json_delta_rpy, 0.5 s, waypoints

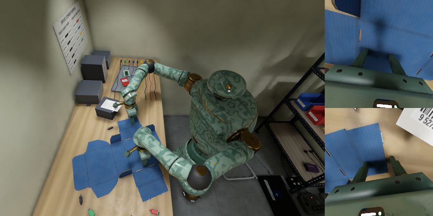R 530 -244 865, -1 6 -100, 0 -100 -6, 61. L 550 35 865, 1 0 -100, 0 -100 0, 60. Base. Camera 696 425 1714, -34 -60 -73, -91 40 10

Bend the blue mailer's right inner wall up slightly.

{"right": {"position": {"x": 0.9, "y": 11.5, "z": 14.1}, "rotation": {"roll": 5.0, "pitch": 0.1, "yaw": 0.1}, "grip": 0.55}, "left": {"position": {"x": -0.4, "y": -0.7, "z": -8.4}, "rotation": {"roll": 0.0, "pitch": 0.4, "yaw": -0.1}}}
